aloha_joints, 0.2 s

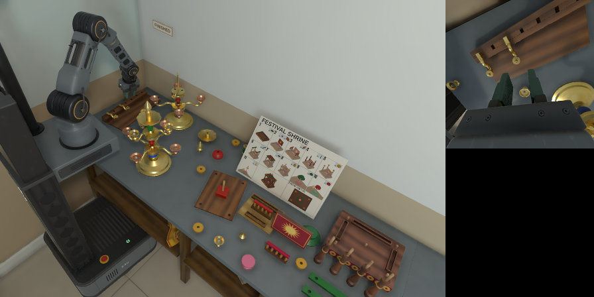R joints -23 36 114 30 27 90, 444 208 920, 1 25 -97, 100 -6 0, 30. Torso joints 575. Base. Camera -260 -1022 1879, 57 43 -70, 67 -73 9
[-0.397, 0.621, 1.985, 0.520, 0.480, 1.571, 0.32, 0.575, 0.000, 0.000, 0.000]

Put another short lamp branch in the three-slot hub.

[-0.506, 0.730, 1.919, 0.391, 0.445, 1.649, 0.32, 0.575, 0.000, 0.000, 0.000]
